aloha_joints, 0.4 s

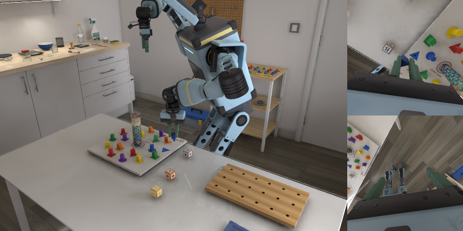R joints 1 136 44 122 -47 79 -127, 361 -237 426, 0 0 -100, 0 -100 0, 110. L joints 113 78 -115 131 74 -72 120, 333 350 123, -1 0 -100, 90 -43 -1, 20. Torso joints 447. Base. Camera 615 1527 778, -21 -88 -42, -97 24 -1
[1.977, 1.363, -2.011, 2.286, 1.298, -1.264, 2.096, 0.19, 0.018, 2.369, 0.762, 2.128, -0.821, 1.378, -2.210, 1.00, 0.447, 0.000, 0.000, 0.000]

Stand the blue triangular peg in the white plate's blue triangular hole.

[1.939, 1.163, -2.011, 2.176, 1.300, -1.206, 2.194, 0.00, 0.019, 2.368, 0.762, 2.128, -0.820, 1.379, -2.210, 1.00, 0.447, 0.000, 0.000, 0.000]
